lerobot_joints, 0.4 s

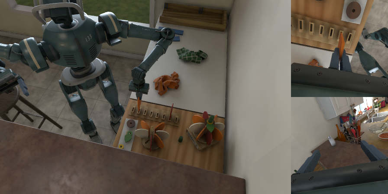R joints 50 127 -24 143 50 -25 -91, 399 -333 1367, 99 7 -9, 6 -99 -15, 110. L joints 76 58 -91 124 -104 82 22, 363 210 952, 2 -2 -100, -71 -70 0, 5. Torso joints 470. Base. Camera 1001 -129 1967, -50 30 -81, 52 85 0
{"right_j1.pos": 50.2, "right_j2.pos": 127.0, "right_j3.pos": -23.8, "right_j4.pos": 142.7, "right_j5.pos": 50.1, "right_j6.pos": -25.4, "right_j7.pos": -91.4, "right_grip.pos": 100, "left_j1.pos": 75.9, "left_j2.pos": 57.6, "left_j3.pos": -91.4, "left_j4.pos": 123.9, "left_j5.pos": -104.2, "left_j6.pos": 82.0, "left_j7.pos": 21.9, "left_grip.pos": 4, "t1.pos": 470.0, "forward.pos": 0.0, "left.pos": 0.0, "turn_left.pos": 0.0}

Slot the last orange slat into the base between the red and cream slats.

{"right_j1.pos": 50.0, "right_j2.pos": 127.2, "right_j3.pos": -23.5, "right_j4.pos": 142.6, "right_j5.pos": 50.4, "right_j6.pos": -25.3, "right_j7.pos": -91.5, "right_grip.pos": 100, "left_j1.pos": 83.3, "left_j2.pos": 52.7, "left_j3.pos": -88.1, "left_j4.pos": 118.7, "left_j5.pos": -95.8, "left_j6.pos": 88.1, "left_j7.pos": 35.9, "left_grip.pos": 0, "t1.pos": 469.0, "forward.pos": -0.1, "left.pos": 0.0, "turn_left.pos": 0.0}
